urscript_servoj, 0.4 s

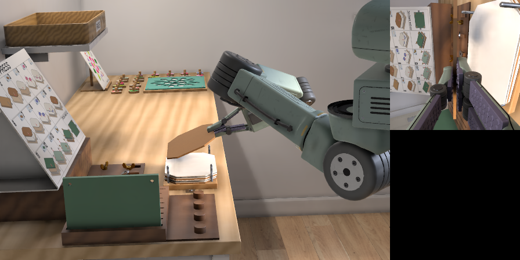R joints 19 111 110 90 121 115 -35, 705 -383 123, 83 42 -37, -33 -17 -93, 3. Torso joints 592. Base. Camera -13 1129 587, 44 -86 -27, -89 -45 -3
servoj([0.3311, 1.9307, 1.9271, 1.5684, 2.1172, 2.0085, -0.6192])
rq_move(248)
set_torso([0.592])
set_base([0.000, 0.000, 0.0000])

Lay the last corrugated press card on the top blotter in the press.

servoj([0.3432, 1.9199, 1.9457, 1.5624, 2.1290, 2.0157, -0.6280])
rq_move(255)
set_base([0.000, 0.000, -0.0001])
